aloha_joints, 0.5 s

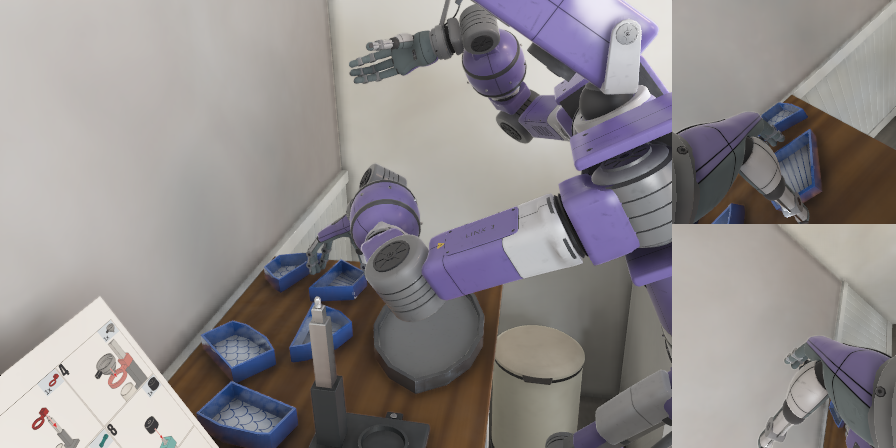R joints 83 62 -9 136 -130 89 -27, 513 -257 1247, 82 57 -3, 50 -75 -43, 96, tips 15 -12 123, 21 106 124, 4 106 125, -13 107 122. L joints 93 2 -75 84 28 -82 63, 551 -134 846, 1 0 -100, -98 22 -1, 96, tips 15 10 124, 21 -102 125, 4 -103 125, -13 -104 122. Torso joints 381. Base. Camera 206 916 1417, 29 -87 -39, -96 -28 -8
[1.621, 0.036, -1.312, 1.465, 0.489, -1.427, 1.096, 1.00, 0.015, 0.010, 0.124, 0.021, -0.102, 0.125, 0.004, -0.103, 0.125, -0.013, -0.104, 0.122, 1.448, 1.082, -0.155, 2.380, -2.275, 1.560, -0.469, 1.00, 0.015, -0.012, 0.123, 0.021, 0.106, 0.124, 0.004, 0.106, 0.125, -0.013, 0.107, 0.122, 0.381, 0.000, 0.000, 0.000]

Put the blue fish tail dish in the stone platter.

[1.599, 0.031, -1.320, 1.437, 0.476, -1.398, 1.093, 0.87, 0.015, 0.001, 0.125, 0.021, -0.102, 0.125, 0.004, -0.095, 0.125, -0.012, -0.095, 0.122, 1.447, 1.082, -0.154, 2.380, -2.275, 1.559, -0.469, 1.00, 0.015, -0.012, 0.123, 0.021, 0.106, 0.124, 0.004, 0.106, 0.125, -0.013, 0.107, 0.122, 0.381, 0.000, 0.000, 0.000]
